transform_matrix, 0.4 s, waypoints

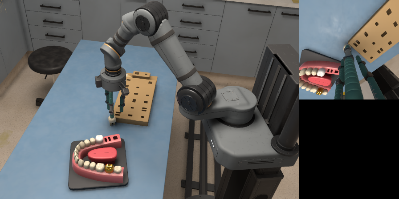R 483 -214 941, 0 1 -100, -32 -95 -1, 48. Base. Camera 505 818 1869, -13 -76 -64, -99 12 5
matrix: 0.947 -0.320 0.000 0.483 -0.320 -0.947 0.005 -0.214 -0.002 -0.005 -1.000 0.941; gripper: 0.048
base: 0.000 0.000 0.000

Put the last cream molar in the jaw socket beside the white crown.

matrix: 0.944 -0.330 -0.001 0.480 -0.330 -0.944 -0.002 -0.221 0.000 0.002 -1.000 0.918
